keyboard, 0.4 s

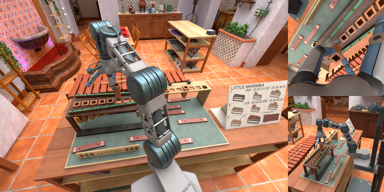R -161 391 502, 1 100 0, -14 0 99, 33, tips 0 -13 158, 126 0 136, 0 39 158, -126 0 136. Base. Head -8 43. Camera 723, 0 68 73, 100 0 0

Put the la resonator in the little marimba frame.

> a6 f8 s1 x15
